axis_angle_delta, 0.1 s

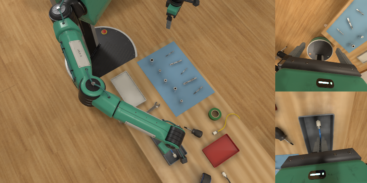R 741 -523 44, -1 0 -100, -42 -91 1, 4. L 497 63 162, 0 0 -100, 0 -100 0, 110. Base. Camera 706 -762 1248, -16 33 -93, 90 44 0

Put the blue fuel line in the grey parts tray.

right position: 0.2 0.5 -2.2; rotation: 0.06 -0.96 0.28 0.2; gripper: 0.0
left position: 0.0 0.0 0.0; rotation: -0.62 -0.79 0.00 0.1
base: 0.0 0.0 0.0
